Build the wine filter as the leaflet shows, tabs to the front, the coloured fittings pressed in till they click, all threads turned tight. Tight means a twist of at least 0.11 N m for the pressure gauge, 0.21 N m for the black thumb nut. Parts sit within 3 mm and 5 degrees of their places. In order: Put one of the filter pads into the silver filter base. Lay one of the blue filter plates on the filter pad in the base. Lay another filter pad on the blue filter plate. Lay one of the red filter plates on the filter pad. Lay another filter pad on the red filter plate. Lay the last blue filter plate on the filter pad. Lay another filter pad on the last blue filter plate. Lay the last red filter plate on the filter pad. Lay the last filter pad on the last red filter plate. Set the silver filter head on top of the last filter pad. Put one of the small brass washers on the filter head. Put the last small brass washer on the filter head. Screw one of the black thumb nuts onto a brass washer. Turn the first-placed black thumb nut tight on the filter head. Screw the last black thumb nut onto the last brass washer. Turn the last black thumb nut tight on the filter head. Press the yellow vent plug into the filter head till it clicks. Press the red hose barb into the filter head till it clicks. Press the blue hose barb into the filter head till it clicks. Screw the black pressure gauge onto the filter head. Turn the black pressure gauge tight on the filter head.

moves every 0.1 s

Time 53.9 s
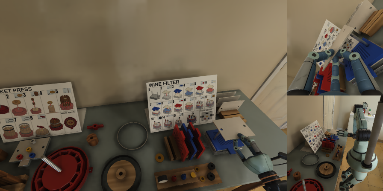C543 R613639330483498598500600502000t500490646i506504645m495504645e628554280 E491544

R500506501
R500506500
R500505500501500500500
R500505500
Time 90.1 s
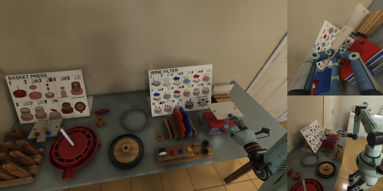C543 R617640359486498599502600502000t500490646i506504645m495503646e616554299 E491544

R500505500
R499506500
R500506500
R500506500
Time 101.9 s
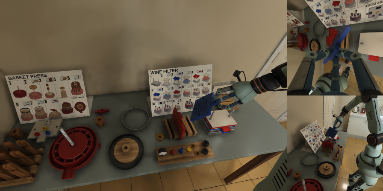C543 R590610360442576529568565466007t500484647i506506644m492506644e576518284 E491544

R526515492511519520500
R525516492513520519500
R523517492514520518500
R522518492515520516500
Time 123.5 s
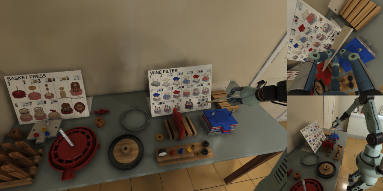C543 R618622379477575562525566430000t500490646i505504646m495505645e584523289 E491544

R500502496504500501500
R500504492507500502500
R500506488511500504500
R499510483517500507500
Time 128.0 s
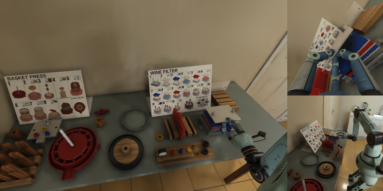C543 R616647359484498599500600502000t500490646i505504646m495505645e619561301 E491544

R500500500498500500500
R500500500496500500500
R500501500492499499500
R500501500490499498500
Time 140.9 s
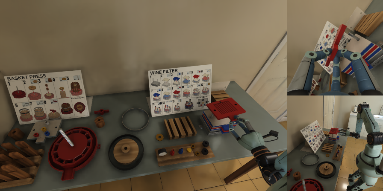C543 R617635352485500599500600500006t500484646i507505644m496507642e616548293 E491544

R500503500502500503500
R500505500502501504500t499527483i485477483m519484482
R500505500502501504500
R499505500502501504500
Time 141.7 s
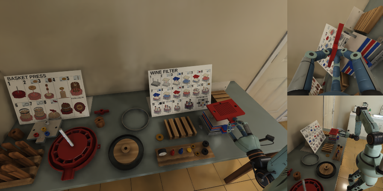C543 R617639352488494599490599504006t500484646i508505644m498507642e619556296 E491544

R500505500
R500505500
R500505500
R500506500
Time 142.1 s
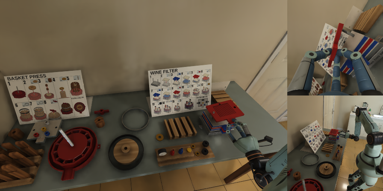C543 R617642352488494599490599504006t500484646i508505644m498507642e620558297 E491544

R500506500t499526484i484478484m515485486
R500505500
R500505500
R500506500
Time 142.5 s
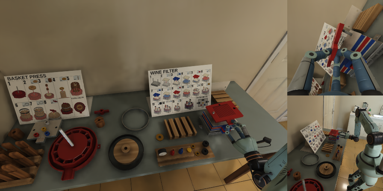C543 R617644352488494599490599505006t500484646i508504644m498507642e621561297 E491544

R500506500
R500505500t499526484i484479484
R500505500t499526484m514485486
R500504500t499526484i484480484
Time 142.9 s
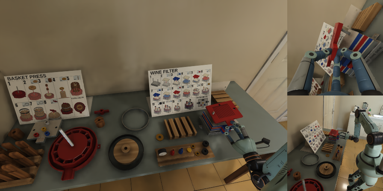C543 R617646352488494599490599505006t500484646i509504644m498507642e622563298 E491544

Rm514484486
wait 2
R500502499
hold
R499502498t499526484i483481484m514483485
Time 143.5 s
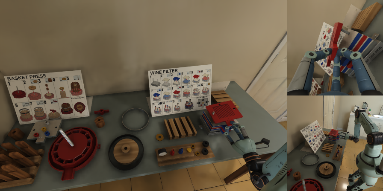C543 R617646352488493599490599505006t500484646i509504644m498507642e622564298 E491544

R499502498499501500500
hold
hold
Rt499526484i483482485m513483486
R499501497
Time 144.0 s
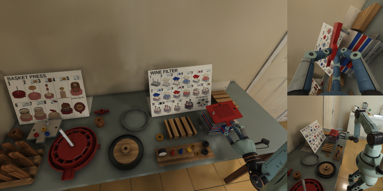C543 R617647352489493599489599505006t500484646i509504645m498507642e622564298 E491544

R499501496498500499500
R498501496
R498501495
Rt499525485i484483486m512483486
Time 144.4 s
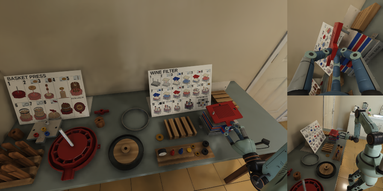C544 R617647352489495599490599504006t500484646i509504645m498507642e622563298 E491544

R500500500500500500500
Ri484484486m511483486
R500501499
hold
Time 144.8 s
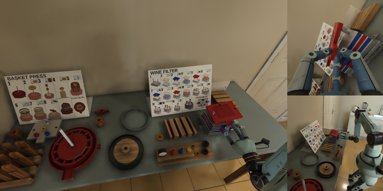C543 R617647352489494599490599505006t500484646i509504645m498507642e622563298 E491544

hold
Rm511482487
R500501498499500500500
R500501497498499500500i483484486m511481486
R499501497
R499501496499499501500
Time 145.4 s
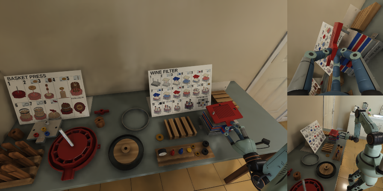C544 R617647352488495599490599504006t500483646i508504645m498507642e622563298 E491544

hold
R500500500500500500500
Ri484486486m511481486
R500501499
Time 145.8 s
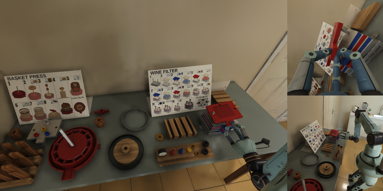C543 R617646352488494599490599504006t500483646i508504645m498507642e622563298 E491544

hold
hold
hold
R500501499499499500500
R500501497499498500500
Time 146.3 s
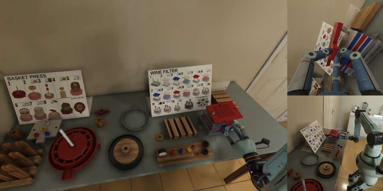C543 R617647352487494599490599504006t500483646i508504645m498507642e623563298 E491544

R499501496499498500500m511480486
R499501496499498500500
R500500500500500500500
hold
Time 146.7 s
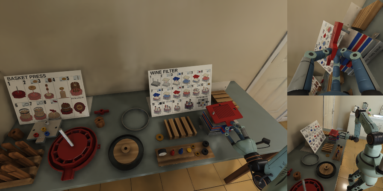C543 R617647352486494599490599504006t500483646i508504645m497507642e623563297 E491544

R500501499i484487487m511479485
hold
hold
hold
R500499499498500501500
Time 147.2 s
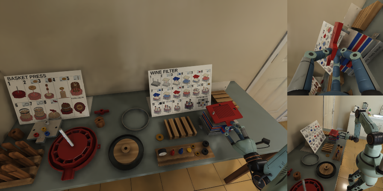C543 R617647352486494599490599505006t500483646i508504645m497506642e623563297 E491544

R500497499496500502500
R499494499495500503500
R499492499495500504500
R500492500496500504500
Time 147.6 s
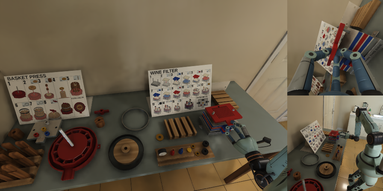C543 R617645352486500599486599498006t500483646i508504644m497506642e621558296 E491544

R500492500497501503500i482485485m516487486
R500495500i477487482
Ri477487481
R500499500500499500500
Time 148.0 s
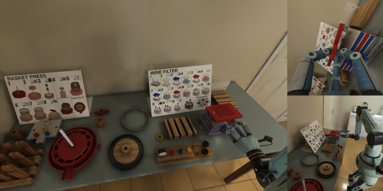C543 R617643352487502599483598496006t500484646i508505644m498507642e619554295 E491544

Ri478487482m515486486
hold
hold
hold
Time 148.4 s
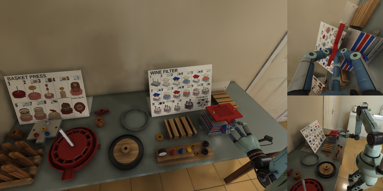C543 R617642352487503599483598495006t500484646i508505644m498507642e619554295 E491544

R500501500501500501500
R500501500502500502500
R500502500503500504500
R500503500504500505500
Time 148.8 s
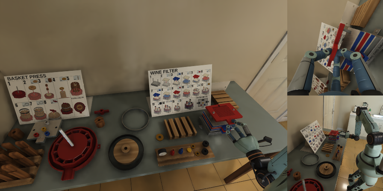C543 R617643352487499599479598498006t500484646i508505644m498507642e620556296 E491544

R500504500504500503500
R500505500503500501500i477486481
R500505500502500501500
R500505500503500501500
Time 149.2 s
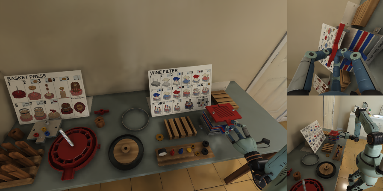C543 R617645352487495599477597502006t500484646i508505644m498507642e622561297 E491544

R500505500
R500505500502500500500
Rm516485485
Rt500525485
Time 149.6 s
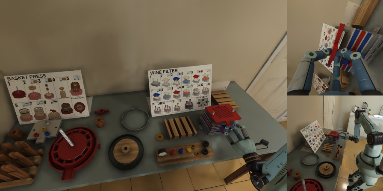C543 R617647352487492599476597504006t500484646i508505644m498507642e623565298 E491544

hold
hold
R500501500498500500500
R500502500496500500500
R500502500495500499500
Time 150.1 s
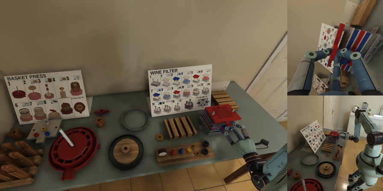C543 R617647352487496599477597501006t500484646i508505644m498507642e622563298 E491544

R500503500494500499500
R500502500495500499500
R500501500
hold
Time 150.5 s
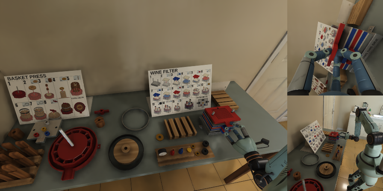C543 R617648352487503599478597495006t500484646i507505644m498507642e621559297 E491544

hold
Rt500520489i482489486m512489489
Rt500507497i493496496m504496497
Rt500499500i501501500m499500500
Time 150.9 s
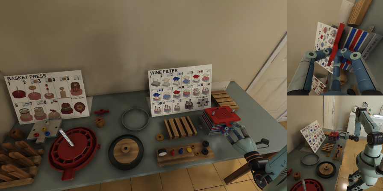C543 R617648352487503599478597495006t500483646i508505644m497507642e621559297 E491544

Rt500497500i503502500m498501500
Rt500496499i504503500m496502500
Rt500495499i510506501m490503502
Ri512507502m488503504
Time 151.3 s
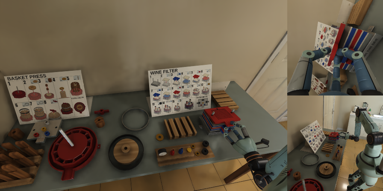C543 R617648352487502599478597495015t500478646i511506644m493510642e621560297 E491544

Rt500499500i513508503m487503504
Ri512509504m488502504
Rt500501501i510509504m489500503
Ri508509503
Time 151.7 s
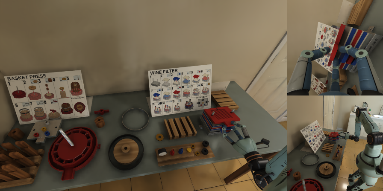C543 R617648352487502599478597495032t500477646i523510646m479513647e621560297 E491544

Ri504507502m495499501
Ri501506501m498499500
R500501500i499506501m504499499
R500501498i498505501m505499499
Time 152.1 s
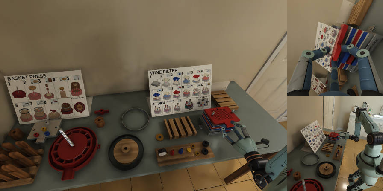C543 R617648352487502599478597495036t500477647i525512647m475512648e621560297 E491544

R501500494i497505501m505500499
R502499488i496505500m504500499
R503498483t500502499i495502498m504499498
R503495479t500506497i489495495m509495496
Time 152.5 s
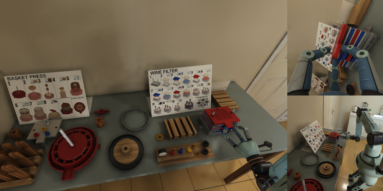C543 R618648347487502599478597495033t500478647i523515648m479512647e624559293 E491544

R503490479499500500500t500508497i488492495m510494496
R503486484498498500500t500507498i491492496m509495497
R503484490496496500500t500497502i502500502m497502502
R503484499491493500500
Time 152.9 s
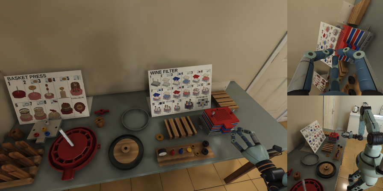C543 R619642340485506599478597491014t500484644i513507644m488507644e624552285 E491544

R503482506487490499500
R502481515482486499500
R500481522478483499500
R499481531475483498500t500499500
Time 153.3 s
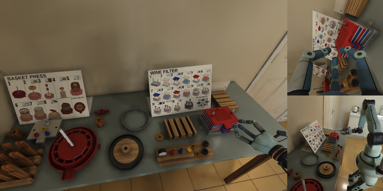C543 R619635346466530589484592463025t500480646i518510646m483510646e611535282 E491544

R497483538475485496500
R496485541476488495500
R495486540478491494500
R495490531483494494500
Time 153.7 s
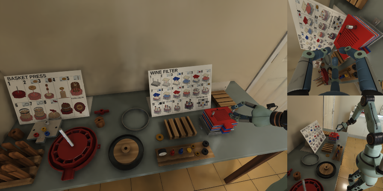C543 R617629362454561565500573432025t500479646i518510646m482510646e597528287 E491544

R495494522488497496500
R497497512493499498500
R499499505
hold
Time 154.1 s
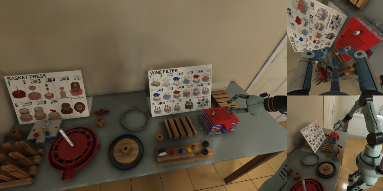C543 R616627368455570556505564423025t500479646i518510646m482510646e593527290 E491544

R500500500500500500500
hold
hold
B501499500
B504495500
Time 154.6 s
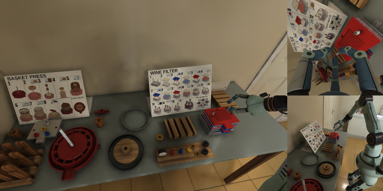C543 R616627369455570556505564423025t500479646i518510646m482510646e593527290 E491544

B507489500
B511482500
B515477500
B518473500
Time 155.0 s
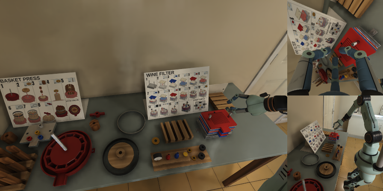C543 R616627369455570556505564423025t500479646i518510646m482510646e592527289 E491544

B520470500
B522467500
B523465500
B524464500
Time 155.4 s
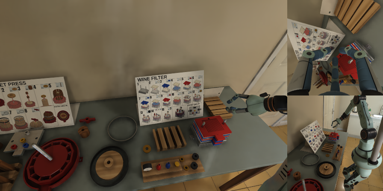C543 R616627368455570556505564423025t500479646i518510646m482510646e591527289 E491544

B523465500
B522466500
B520469500
B519473499
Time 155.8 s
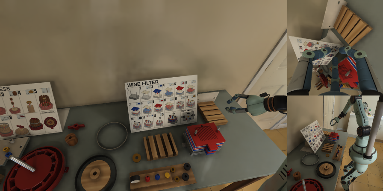C543 R616627368455570555505564423025t500479646i518510646m482510646e592528289 E491544

B516477499
B512481500
B508487500
B505493500
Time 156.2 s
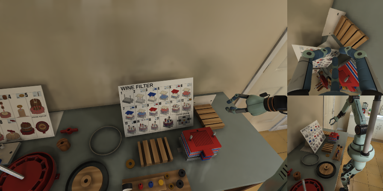C544 R616628368455570555505564423025t500479646i518510646m482510646e592528290 E491544

hold
hold
hold
hold
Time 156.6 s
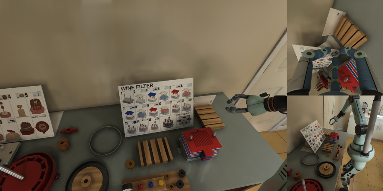C543 R616627369455570556505564423025t500479646i518510646m482510646e593527290 E491544

hold
hold
hold
hold
R499500504498500499500
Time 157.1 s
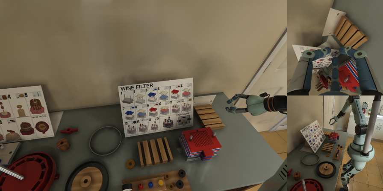C543 R616627369455570556505564423025t500479646i518510646m482510646e593527290 E491544

R498500510495500498500
R495501519490499496500
R492503528486498493500
R488504537482499490500
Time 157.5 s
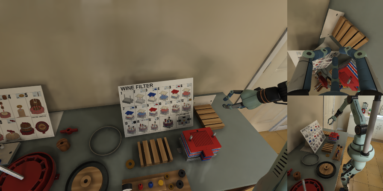C543 R614628376459579545510553416025t500479646i518510646m482510646e590529295 E491544

R486504544479500487500
R484503546479501485500
R483504545480502483500
R485504540483503483500
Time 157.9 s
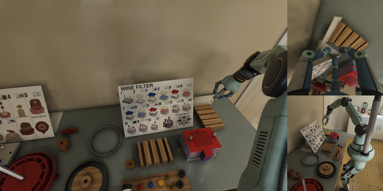C543 R608630395478596517518521404025t500479646i518510647m482510646e584541311 E491544

R487504534487504485500
R489503526491503487500
R491502518494502490500
R494501511496501494500
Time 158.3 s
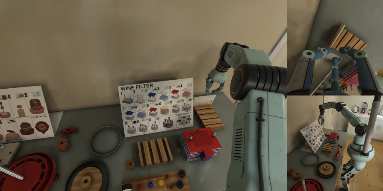C543 R603632406497600502516502401025t500479646i518510647m482510646e578555323 E491544

R497501506498501497500
hold
hold
hold
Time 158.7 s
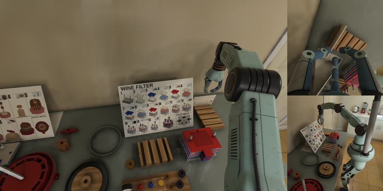C543 R602632407500600500515500401025t500479646i518510647m482510646e577557325 E491544

hold
hold
R500504500
R500509500
R500516500500499500500
